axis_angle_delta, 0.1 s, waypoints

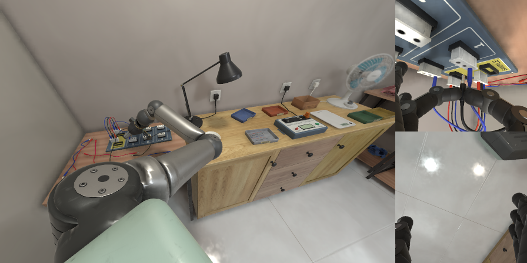R 323 -411 -6, 0 0 -100, 0 100 0, 126, tips 0 -75 145, 23 74 147, 0 74 147, -23 74 147. L 261 759 66, -22 69 -69, -95 -30 0, 1, tips 0 12 129, 23 -76 146, 0 -7 132, -23 -76 146. Base. Head 45 38. Camera 114 61 552, 55 56 -62, 71 -71 0

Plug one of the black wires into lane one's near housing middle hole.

right position: 0.0 0.0 0.0; rotation: -0.68 -0.67 -0.28 0.1
left position: -0.2 0.0 -0.8; gripper: 0.0; thumb: 0.0 -0.8 -0.5; index: 0.0 0.0 0.0; middle: 0.0 1.4 -1.0; ring: 0.0 0.0 0.0
base: 0.0 0.0 0.0
head: -0.3 0.0
